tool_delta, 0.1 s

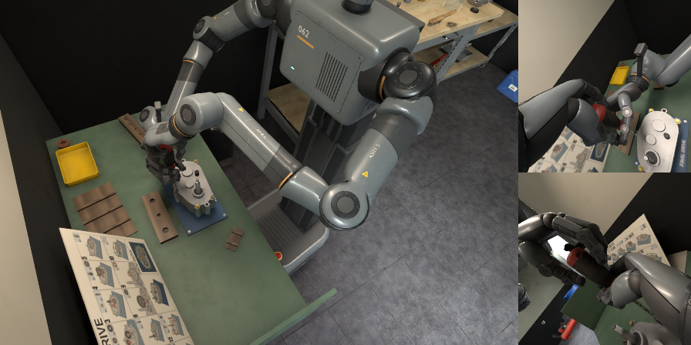R -152 722 496, 84 1 -55, -55 0 -84, 4, tips 17 36 124, 24 57 125, 6 57 125, -14 57 121. L -173 668 510, 1 100 0, 99 -1 -17, 41, tips 17 -18 123, 26 -76 125, 6 -76 125, -13 -40 67. Base. Camera 1807, 8 82 57, 99 -10 0

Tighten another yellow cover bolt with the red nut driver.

R500500500500500500499t500500500i500500500m500500500r500500500 L500499500501500455495t500495500i499505500m500505500r500500500 B500500500
